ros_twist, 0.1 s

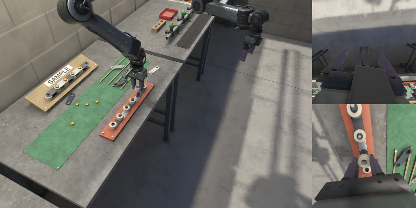R 168 -329 928, 0 0 -100, -96 -26 0, 35. L 526 185 1041, 0 0 -100, 0 -100 0, 94. Base. Camera 831 -975 1726, -45 54 -71, 76 65 2

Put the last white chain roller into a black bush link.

right_twist: {linear: {x: 0.004, y: 0.000, z: -0.051}, angular: {x: 0.00, y: 0.00, z: 0.00}}
right_gripper: {position: 0.000}
left_twist: {linear: {x: 0.000, y: 0.000, z: 0.000}, angular: {x: 0.00, y: 0.00, z: 0.00}}
left_gripper: {position: 0.094}
cmd_vel: {linear: {x: 0.000, y: 0.000}, angular: {z: 0.00}}
